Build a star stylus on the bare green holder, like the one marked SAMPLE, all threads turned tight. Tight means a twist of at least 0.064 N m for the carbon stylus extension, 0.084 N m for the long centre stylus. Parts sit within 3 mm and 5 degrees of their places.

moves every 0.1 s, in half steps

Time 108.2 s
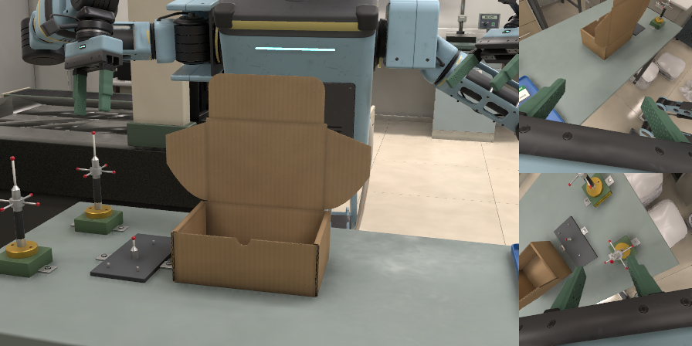C517 R424561543500593464418521553060e379535620 L595548540430563467465509593110e656576596

R501458498458446525500
R500462500460454526500
R500468500463462526500
R500472500468470523500
R500476500471476520500
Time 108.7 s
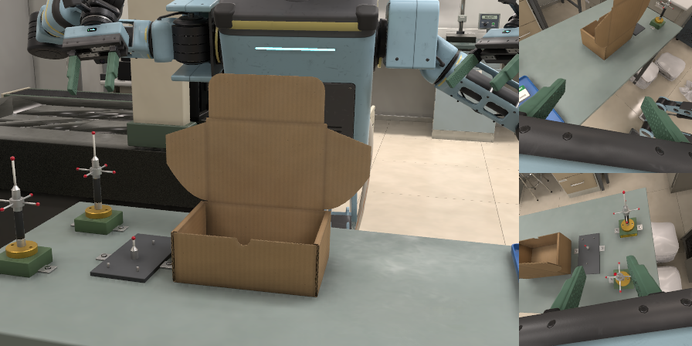C517 R424551543501574433401509508060e378533637 L595548540430563467465509593110e656576596

R500482500476482516500
R500488500484488513500
R501494498492494506500
hold
R500500500
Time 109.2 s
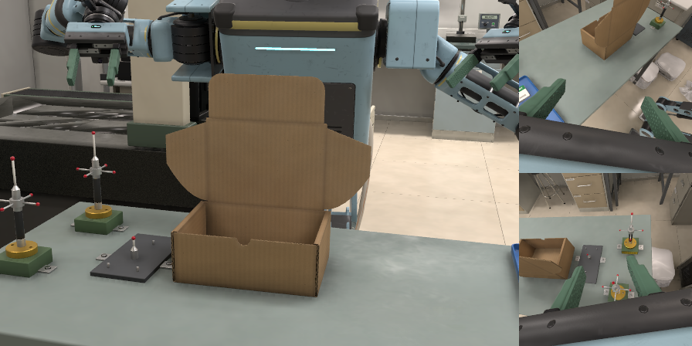C517 R424548543502565424400500497060e378532644 L595548540430563467465509593110e656576596

hold
hold
hold
hold
hold
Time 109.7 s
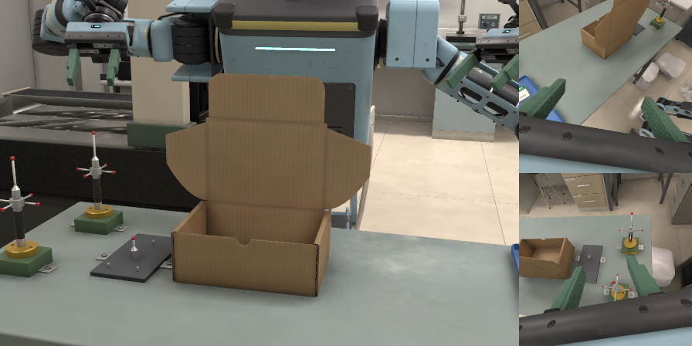C517 R424548543502565424400500497060e378532644 L595548540430563467465509593110e656575596

hold
hold
hold
hold
hold
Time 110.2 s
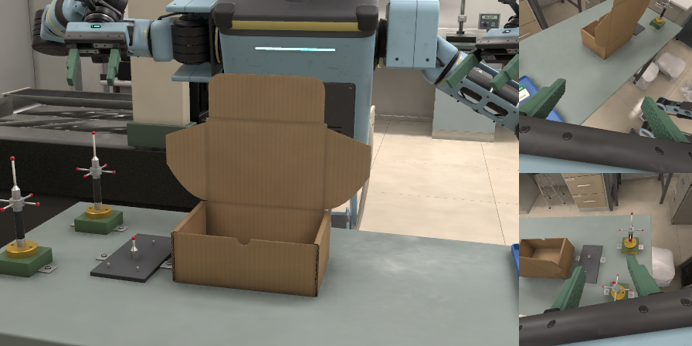C517 R424548543502565424400500497060e378532644 L595548540430563467465509593110e656575596

done
